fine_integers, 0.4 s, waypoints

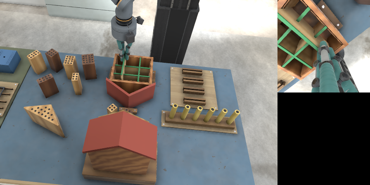R 457 -275 922, 0 1 -100, -1 -100 -1, 10. Base. Camera 1177 -196 1666, -58 0 -81, -8 100 6
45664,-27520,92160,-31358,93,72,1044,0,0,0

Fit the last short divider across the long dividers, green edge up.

45680,-27514,89041,-31350,113,-84,0,3,-64,-2
